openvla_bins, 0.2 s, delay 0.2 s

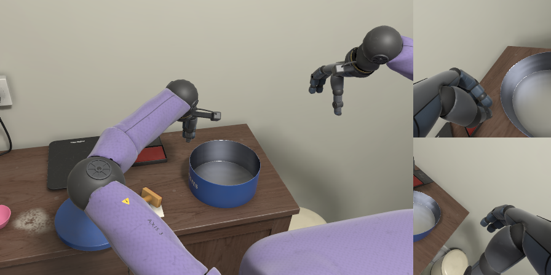R 284 -92 944, -6 81 59, -27 -58 77, 83, tips 17 -11 104, 26 92 107, 7 92 107. L -47 -6 1038, -7 80 60, -2 60 -80, 0, tips 17 -33 106, 26 -47 106, 7 -47 106. Camera 784, 6 -80 -59

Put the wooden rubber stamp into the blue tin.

128 128 128 128 128 128 255 128 128 128 128 128 128 128 128 128 119 134 127 120 139 140 129 128 128 128 128 128 128 128 125 128
